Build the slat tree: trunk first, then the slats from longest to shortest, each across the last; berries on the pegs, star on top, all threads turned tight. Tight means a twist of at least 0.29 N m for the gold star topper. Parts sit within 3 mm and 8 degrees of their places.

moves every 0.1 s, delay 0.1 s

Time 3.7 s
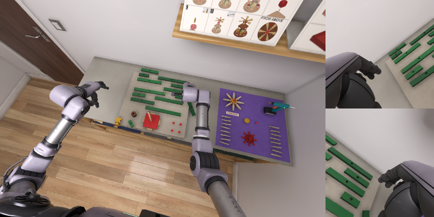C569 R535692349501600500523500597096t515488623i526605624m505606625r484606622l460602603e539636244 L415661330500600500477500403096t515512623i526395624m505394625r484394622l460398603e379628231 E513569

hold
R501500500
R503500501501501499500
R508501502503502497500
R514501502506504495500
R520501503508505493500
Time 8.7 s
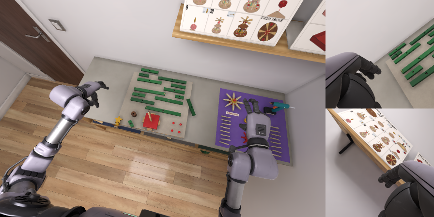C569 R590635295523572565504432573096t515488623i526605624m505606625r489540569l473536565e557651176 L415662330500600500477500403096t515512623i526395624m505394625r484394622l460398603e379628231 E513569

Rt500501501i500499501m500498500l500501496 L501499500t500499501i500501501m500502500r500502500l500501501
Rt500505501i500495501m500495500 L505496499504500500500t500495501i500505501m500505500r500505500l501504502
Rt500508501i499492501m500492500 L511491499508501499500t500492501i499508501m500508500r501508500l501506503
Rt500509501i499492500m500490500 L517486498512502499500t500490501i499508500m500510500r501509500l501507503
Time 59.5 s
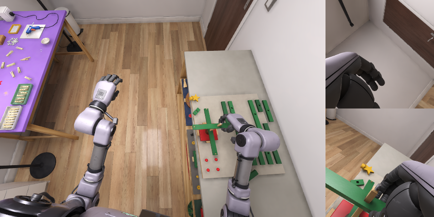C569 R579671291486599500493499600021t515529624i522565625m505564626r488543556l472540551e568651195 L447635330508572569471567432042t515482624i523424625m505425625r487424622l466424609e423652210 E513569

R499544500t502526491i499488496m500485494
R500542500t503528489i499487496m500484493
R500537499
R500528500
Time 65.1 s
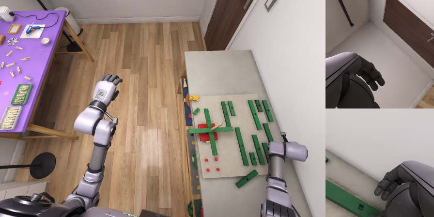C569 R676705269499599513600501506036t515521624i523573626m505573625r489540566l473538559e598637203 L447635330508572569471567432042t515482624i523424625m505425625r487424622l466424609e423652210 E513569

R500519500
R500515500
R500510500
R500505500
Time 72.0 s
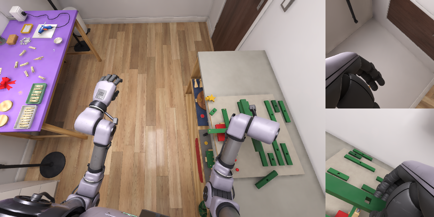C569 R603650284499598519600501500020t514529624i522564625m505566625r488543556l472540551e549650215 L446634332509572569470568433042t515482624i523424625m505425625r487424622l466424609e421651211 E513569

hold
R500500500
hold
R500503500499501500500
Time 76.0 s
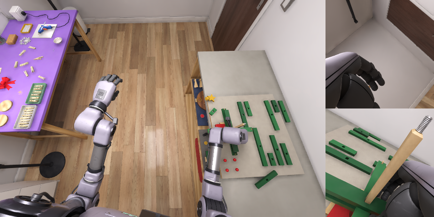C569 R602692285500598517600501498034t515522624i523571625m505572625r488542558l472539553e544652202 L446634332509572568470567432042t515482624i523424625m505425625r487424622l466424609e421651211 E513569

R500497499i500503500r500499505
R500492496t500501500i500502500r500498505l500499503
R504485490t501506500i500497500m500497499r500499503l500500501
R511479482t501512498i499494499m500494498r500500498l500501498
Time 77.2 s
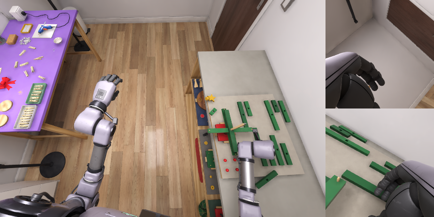C569 R635694268499599515600501500036t515521624i523573626m505572625r489540566l473537560e575647186 L446634332509572568470568433042t515482624i523424625m505425625r487424622l466424609e420651211 E513569

R544518486
R534514490499499499500
R520508494
R508503497
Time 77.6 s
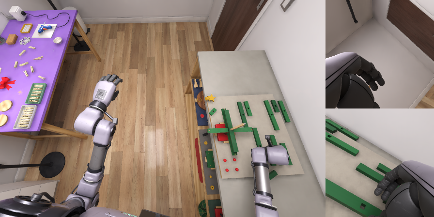C569 R652701262499599514600500502036t515521624i523573626m505572625r489540566l473537560e587641184 L446634332509572568470568433042t515482624i523424625m505425625r487424622l466424609e420651211 E513569

R501501499
hold
hold
R499505500
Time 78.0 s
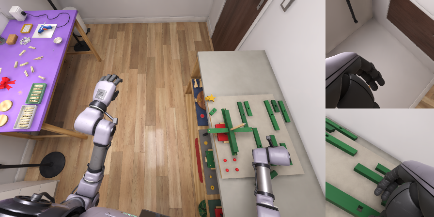C569 R653702262500599514600500502036t515521624i523573626m505572625r489540566l473537560e588641184 L446634332509572568470567433042t515482624i523424625m505425625r487424622l466424609e421651211 E513569

R499511500
R499517501
R500520501
R500519501
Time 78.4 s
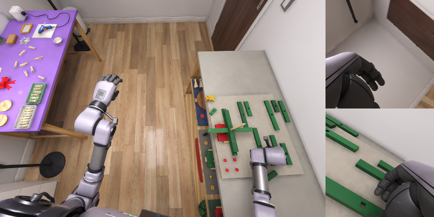C569 R653707262500599513600500502036t515521624i523573626m505572625r489540566l473537560e586642186 L446634332509572568470567432042t515482624i523424625m505425625r487424622l466424609e421651211 E513569

R500516500
R500510500
R500505500
hold
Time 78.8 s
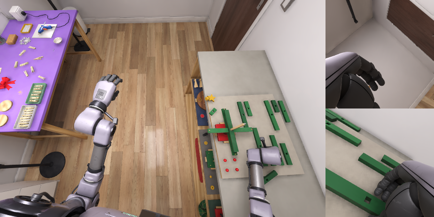C569 R653712262500599514600500502036t515521624i523573626m505572624r489540566l473537560e584643189 L446634332509572568470568432042t515482624i523424625m505425625r487424622l466424609e421651211 E513569

Rm500501501
R499502499t500502500i500497500m500500501
Rt500505500i499494500m500497501
Ri499494500m500497501
Rt500504500i499493500m500496501
Rt500504500i499493499m500496500
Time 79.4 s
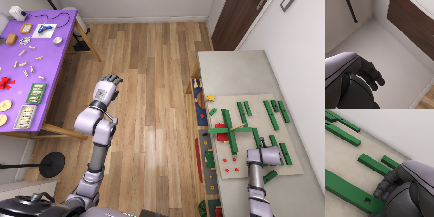C569 R654712262500599514600499502029t515525624i522567626m505570625r489540566l473537560e584643189 L446634332509572568470568432042t515482624i523424625m505425625r487424622l466424609e421651211 E513569

Rt500504500i499493499m500495500
Rt500499500i500499500m500495500
hold
Rm500494499
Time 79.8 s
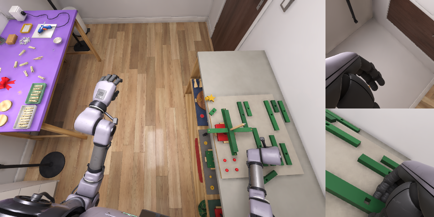C569 R654712262501599514600499502026t515525625i522564626m505568626r489540566l473537560e584643189 L446634332509572568470568432042t515482624i523424625m505425625r487424622l466424609e421651211 E513569

Ri500499499
Rm500494500
Rm500495500
Rm500495500
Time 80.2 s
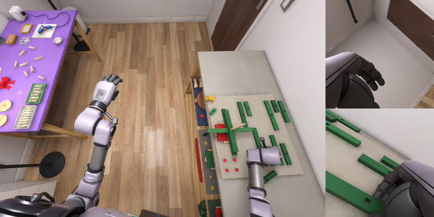C569 R654712262501599514600499502025t515524625i522564625m505565625r489540566l473537560e584643189 L446634332509572568470568433042t515482624i523424625m505425625r487424622l466424609e421651211 E513569

Rm500494499
Rm500493499
Rt500502500m500498499
Rt501514497i500495499m500494497r500500499l500500499
Rt502525493i499489497m500489495r500500497l500500497
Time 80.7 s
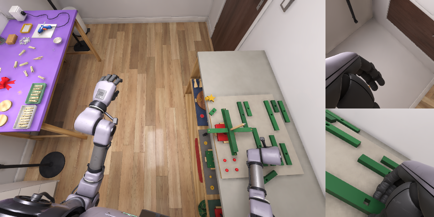C569 R654712262501599514600499502025t515524625i522563625m505563626r489540566l473537560e584643189 L446634332509572568470568433042t515482624i523424625m505425625r487424622l466424609e421651211 E513569

Rt503532488i499485495m500484493
R498500499i499485494r500500497l500500497
R498495499i499484494m500483493r500500497
R498486500r500500497l500500498
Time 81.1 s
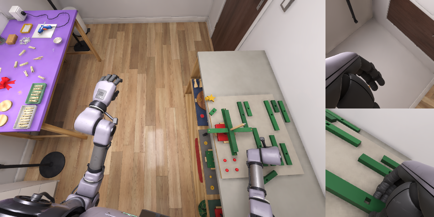C569 R653712262500599514600500502020t515528624i522563625m505563625r489540563l473537556e584643189 L446634332509572568470568433042t515482624i523424625m505425625r487424622l466424609e421651211 E513569

R500478500t503523492i499488496m500487495r500500497l500500498
R501479500t502521493i499489496m500488495r500501497l500501498
R501486500r500501497l500501498
R500494500t503525492i499487496m500487495l500501498
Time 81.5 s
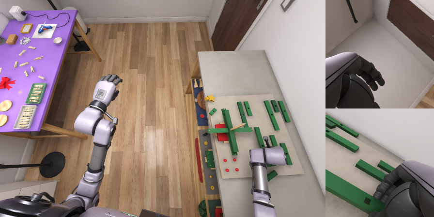C569 R653705262500599514600500502021t515527624i522562625m505563625r489540559l473538554e586642186 L446634332509572568470568433042t515482624i523424625m505425625r487424622l466424609e421651211 E513569

R500497500t503528490i499486495m500486494r500501498l500501498
Rt503531488i499484494m500484493
Rr500502499l500501499
R499499501l500501499
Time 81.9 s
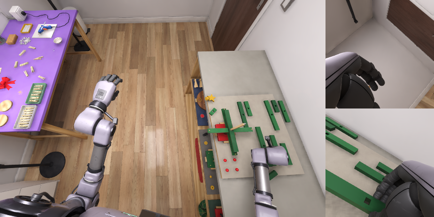C569 R653703262500599514600500502020t515527624i522562625m505562625r488542556l472539551e587641185 L446634332509572568470567432042t515482624i523424625m505425625r487424622l466424609e421651211 E513569

R498491504500496500500
R496481508501491500500
R494470512501486500500
R492462515500482500500t503527490i499486495m500486494
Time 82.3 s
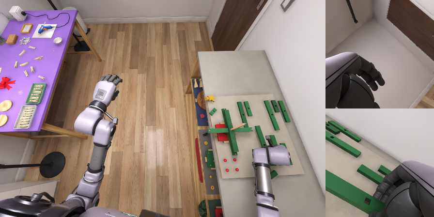C569 R652699264499599514600500508020t515527624i522562625m505562625r488543556l472540551e588640183 L446634332509572568470568433042t515482624i523424625m505425625r487424622l466424609e421651211 E513569

R491459517500480500500t503523493i499488496m500488495
R491458517500480500500
R490458517500480500500t503526491i499487495m500486494
R491459517500481500500t503530489i499485495m500485493
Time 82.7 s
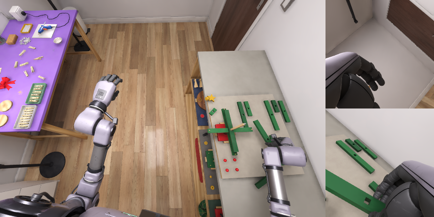C569 R648683270496599513594499535021t515527624i522562625m505562625r488543556l472540551e596634178 L446634332509572568470567432042t515482624i523424625m505425625r487424622l466424609e421651211 E513569

R491459517500481500500t504531488i499484494
R491459517500481501500
R491459517500480501500
R491459517501480500500
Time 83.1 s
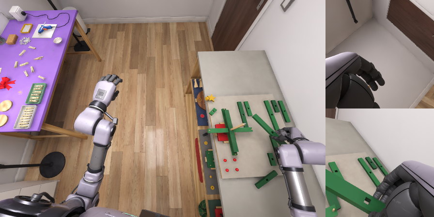C569 R644665278493599511580499559020t515527624i522562625m505562625r488543556l472540551e607623177 L446634332509572568470568433042t515482624i523424625m505425625r487424622l466424609e421651211 E513569

R491458517501481500500
R491458517500481500500
R489461517500480500500
R486467515500480501500t503527490i499486495m500486494
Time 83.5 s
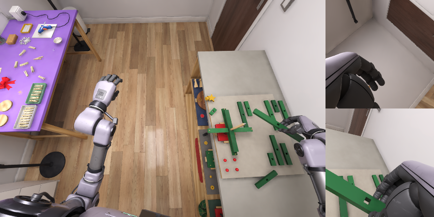C569 R640648285490599509560499580020t515527624i522562625m505562625r488543556l472540551e618610179 L446634332509572568470568433042t515482624i523424625m505425625r487424622l466424609e421651211 E513569

R477483511501481501500t502523493i499488496m500488495
R468500507501481500500t502522493i499489496m500489495
R460512503500481500500
R458516502500481500500
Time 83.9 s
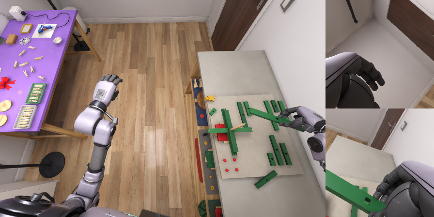C569 R631640289488599506535498594021t515527624i522562625m505562625r488543556l472540551e619608183 L446634332509572568470568432042t515482624i523424625m505425625r487424622l466424609e421651211 E513569

R458517502500480500500
R459517502500481500500
R466513502500484501500
R476509502500489501500
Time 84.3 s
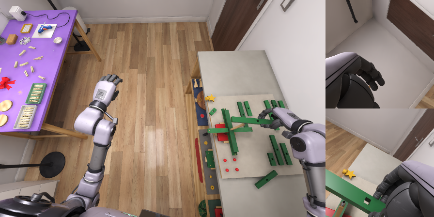C569 R613647290487599503507498600021t515527624i522562625m505562625r488543556l472540551e611621186 L446634332509572568470567432042t515482624i523424625m505425625r487424622l466424609e421651211 E513569

R488504501500494500500t502524492i499488496
Rt502522493i499489496m500489496
hold
hold
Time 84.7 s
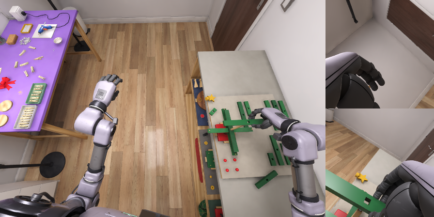C569 R606649291487599501496498600021t515527624i522562625m505562625r488543556l472540551e607626188 L446634332509572568470567433042t515482624i523424625m505425625r487424622l466424609e421651211 E513569

hold
R500503500
R500507500500499500500
R499510499
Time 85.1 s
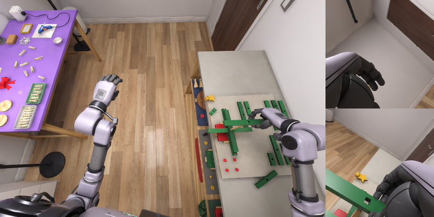C569 R607650291486599501496498600021t515527624i522562625m505562626r488543556l472540551e607626188 L446634332509572568470567432042t515482624i523424625m505425625r487424622l466424609e421651211 E513569

R499512499
R499513500
R500513501
R500510501
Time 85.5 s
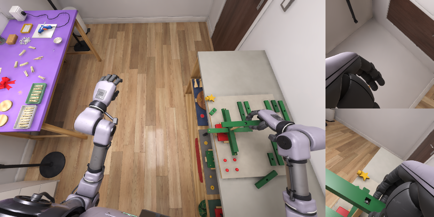C569 R606655291486599501496498600021t515527624i522562625m505562626r488543556l472540551e604629188 L446634332509572568470567432042t515482624i523424625m505425625r487424622l466424609e421651211 E513569

R500507500
hold
hold
hold
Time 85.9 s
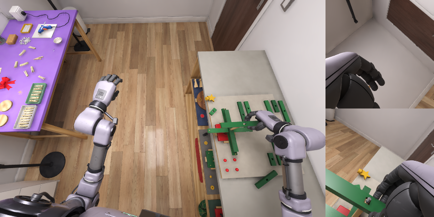C569 R606658291486599501496498600021t515527624i522562625m505562626r488543556l472540551e602630188 L446634332509572568470567432042t515482624i523424625m505425625r487424622l466424609e421651211 E513569

R500507500501500499500
R500516500500501498500
R499529500
R499539501500500499500
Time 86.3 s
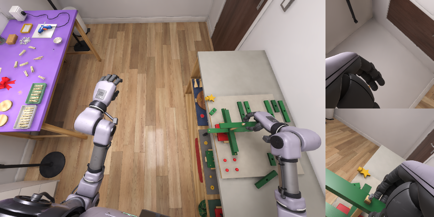C569 R606662291488599501496498600021t515527624i522562625m505562626r488543556l472540551e600632188 L446634332509572568470567432042t515482624i523424625m505425625r487424622l466424609e421651211 E513569

R500545500t502524492i499488496
R500545500t503527491i499486496m500487494
R500540500t503529489i499485495m500485493
R499533500t503531488i499484494
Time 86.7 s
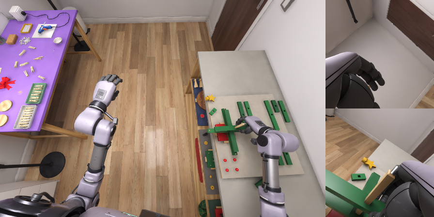C569 R606681291488599501496498600020t515527624i522562625m505562626r488543556l472540551e590639189 L446634332509572568470567432042t515482624i523424625m505425625r487424622l466424609e421651211 E513569

R500520500
R500510501
Rt504528491i499486495m500486494
R500501500t503522493i499489496m500489495
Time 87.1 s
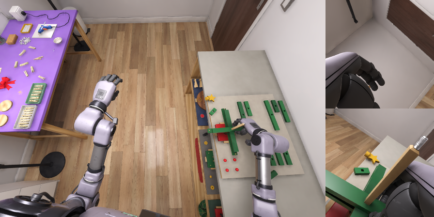C569 R606689291489599502496498600020t514527624i522562625m505562626r488543556l472540551e586642190 L446634332509572568470568432042t515482624i523424625m505425625r487424622l466424609e421651211 E513569

Rt504525492i499488496m500488495
Rt504529490i499486495m500486494
R500500500t504531488i499485494m500485493
hold
hold
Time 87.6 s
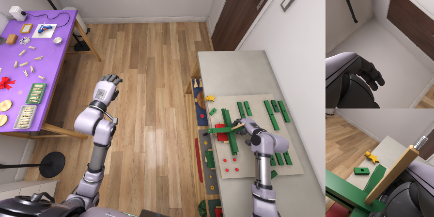C569 R606688291489599502496498600020t515527624i522562625m505562625r488543556l472540551e586642190 L446634332509572568470567432042t515482624i523424625m505425625r487424622l466424609e421651211 E513569

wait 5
Rt504530489m500486494
Rt502515496i499493498m500493497
Rt500499500i500501500m500499500
Rm500501500
hold
Rt500501500i500501500m500501500
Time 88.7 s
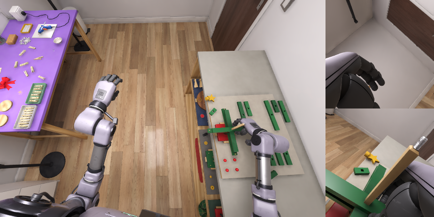C569 R606688291489599502496498600024t515524624i522563625m505563626r488543556l472540551e586642190 L446634332509572568470568433042t515482624i523424625m505425625r487424622l466424609e421651211 E513569

Rt500499500i500502500m500502500
Rt500496500i501505500m500506500r500499501l500500501
Rt500494499i501507500m500508499r500498505l500499504
Rt500497499r500497506l500499504
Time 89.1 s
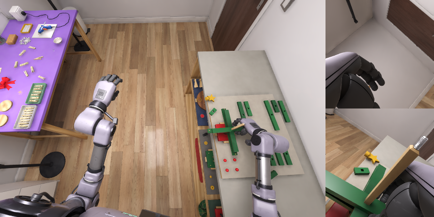C569 R606688291489599502496498600028t515523625i522566625m505566626r488543556l472540551e586642190 L446634332509572568470567432042t515482624i523424625m505425625r487424622l466424609e421651211 E513569

Rt500501500r500498506l500499505
R502497500r500499505l500499504
R504492500t500501500i500501500r500500504l500499504
R512487498500502500500l500499503
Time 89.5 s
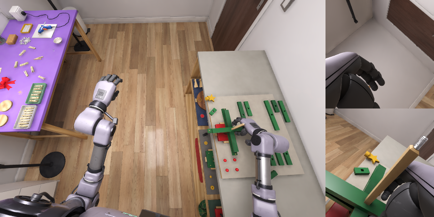C569 R606688291489599502496498600036t515521624i523571625m505572625r489540563l473539557e586642190 L446634332509572568470567432042t515482624i523424625m505425625r487424622l466424609e421651211 E513569

R523484496500505500500
R532486489500509500500
R535491483500515501500
R535497478500518501500
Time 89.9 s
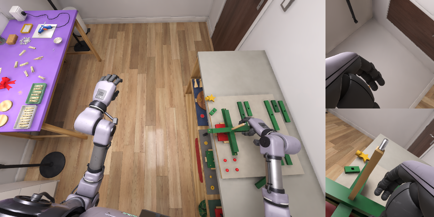C569 R615682289489599502503498600036t515521624i523572625m505573625r489540566l473538560e594637187 L446634332509572568470568433042t515482624i523424625m505425625r487424622l466424609e420651211 E513569

R535498477500519500500
R536499476500520500500
R535500477500520500500
R534504478500519500500
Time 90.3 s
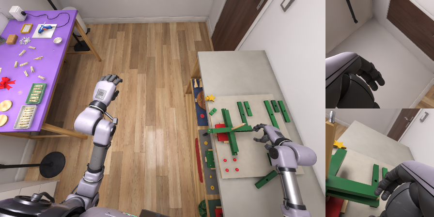C569 R630681279489599505531498595036t515521624i523572625m505573625r489540566l473538560e603627176 L446634332509572568470568433042t515482624i523424625m505425625r487424622l466424609e420651211 E513569

R534509478500519500500
R534512478500520500500
R534513478500520500500
R533513478500519500500
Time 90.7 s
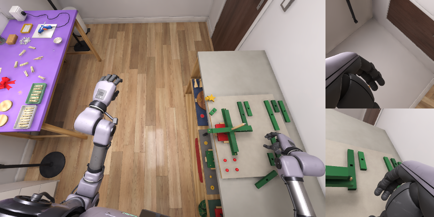C569 R645684270490599508556499583036t515521624i523572625m505573625r489540566l473538560e607621170 L446634332509572568470567432042t515482624i523424625m505425625r487424622l466424609e420651211 E513569

R533513478500520500500
R534514477500520500500
R533514478500519500500
R533513479500519500500
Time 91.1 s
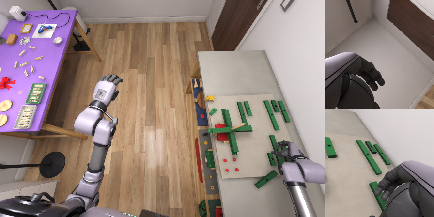C569 R659690260492599511578499563036t515521624i523572625m505573625r489540566l473538560e607620168 L446634332509572568470567432042t515482624i523424625m505425625r487424622l466424609e421651211 E513569

R534513478500520500500
R534513479500520500500
R534514478500520500500
R533513479500520500500
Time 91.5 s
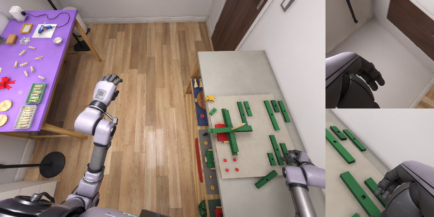C569 R673695251495599513592500539036t515521624i523572625m505573625r489540566l473538560e606622171 L446634332509572568470568432042t515482624i523424625m505425625r487424622l466424609e421651211 E513569

R533513479500519500500
R529511482500517500500
R522508487500513500500
R513505492499508500500
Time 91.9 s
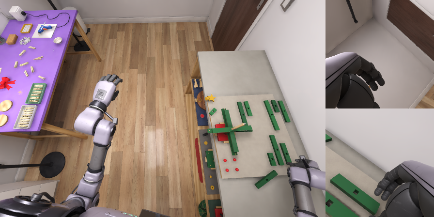C569 R687701242498599515599500512036t515521624i523572625m505573625r489540566l473538560e606625179 L446634332509572568470568433042t515482624i523424625m505425625r487424622l466424609e421651211 E513569

R505503496
hold
R500500500500500499500
hold
